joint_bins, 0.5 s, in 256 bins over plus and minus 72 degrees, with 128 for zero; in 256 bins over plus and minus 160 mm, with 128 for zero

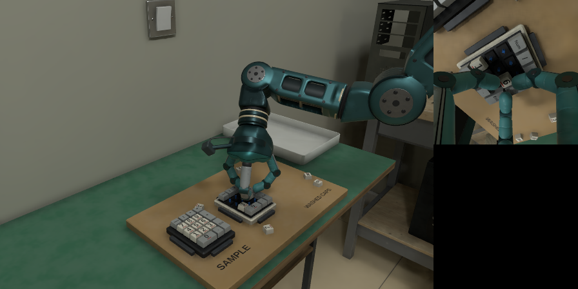R joints 9 22 74 40 -102 85, 499 7 911, 0 0 -100, 5 -100 0, 19, tips 0 -18 136, 15 9 136, -15 9 136. Torso joints 814. Base. Camera 361 683 1350, 27 -86 -43, -95 -30 0

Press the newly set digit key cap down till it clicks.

128 128 128 128 128 128 7 128 133 128 123 125 127 133 125 127 128 128 128 128
